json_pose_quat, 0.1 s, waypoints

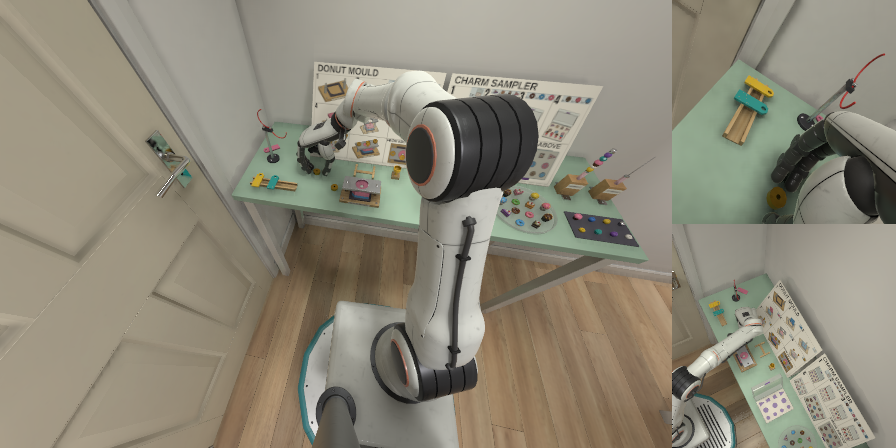R 607 314 21, 1 0 -100, 23 97 0, 37, tips 21 37 176, 33 95 178, 9 96 178, -14 57 94, -30 56 85. Base. Camera 11 167 584, 55 7 -83, 13 -99 0
{"arm": {"position": [0.607, 0.314, 0.021], "rotation": [0.004, 0.115, 0.993, 0.001], "gripper": 0.037, "thumb": [0.021, 0.037, 0.176], "index": [0.033, 0.095, 0.178], "middle": [0.009, 0.096, 0.178], "ring": [-0.014, 0.057, 0.094], "little": [-0.030, 0.056, 0.085]}, "base": [0.000, 0.000, 0.000]}

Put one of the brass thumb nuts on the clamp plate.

{"arm": {"position": [0.607, 0.313, 0.020], "rotation": [0.003, 0.115, 0.993, -0.003], "gripper": 0.026, "thumb": [0.021, 0.042, 0.176], "index": [0.033, 0.089, 0.178], "middle": [0.009, 0.091, 0.178], "ring": [-0.014, 0.056, 0.094]}}
